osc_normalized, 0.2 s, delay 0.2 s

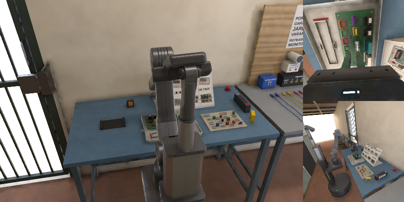R 487 -75 901, 0 0 -100, 100 0 0, 16. Base. Camera -721 185 1771, 84 -12 -53, -16 -99 -3

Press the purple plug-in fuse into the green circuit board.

[-0.075, -0.335, -0.002, 0.000, 0.000, 0.000, 0.71, 0.000, 0.000, 0.000]
